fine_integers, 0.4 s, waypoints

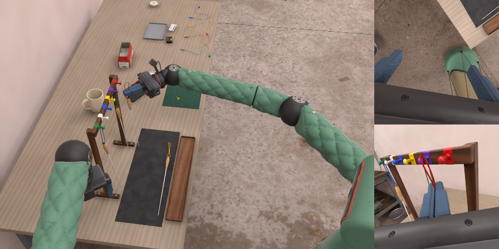R 998 236 368, -1 100 0, 100 1 0, 0. L 558 533 440, 0 0 -100, 0 -100 0, 110. Camera -73 574 1398, 58 -33 -74, -49 -87 0
99812,23628,36811,-12006,-12165,-12038,16,55822,53261,43973,31402,5,-25,11000

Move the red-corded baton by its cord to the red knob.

100541,24701,36912,-12007,-12164,-12040,17,55829,53258,43969,31409,6,-11,11000
